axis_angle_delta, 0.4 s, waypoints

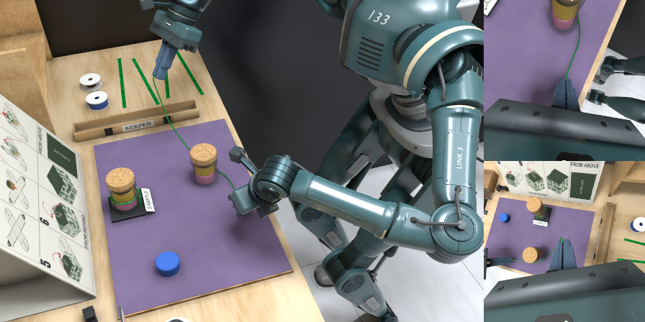R 560 -66 1086, 51 22 -83, 40 -92 0, 1. L 448 192 892, 13 -52 -84, -97 -23 0, 1. Base. Camera 659 910 1714, -20 -71 -68, -95 30 -3

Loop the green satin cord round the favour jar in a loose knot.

right position: 5.7 7.1 -1.9; rotation: -0.09 0.19 0.98 8.4; gripper: 0.0
left position: 0.0 0.1 -0.2; rotation: -0.97 -0.22 -0.01 16.6; gripper: 0.0
base: 0.0 0.0 0.0
